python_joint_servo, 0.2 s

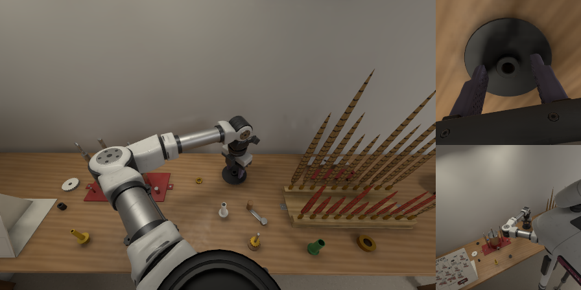R joints -48 87 95 112 95 86 -20, 693 -62 31, 0 0 -100, -70 -71 0, 50. Torso joints 603. Base. Camera 251 1 618, 71 1 -70, 1 -100 0
arm.servo_j([-0.844, 1.515, 1.663, 1.957, 1.658, 1.509, -0.343])
arm.gripper.move(0.050)
torso.move(0.603)
base.move(0.000, 0.000, 0.000)

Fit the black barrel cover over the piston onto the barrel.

arm.servo_j([-0.844, 1.507, 1.677, 1.955, 1.671, 1.499, -0.344])
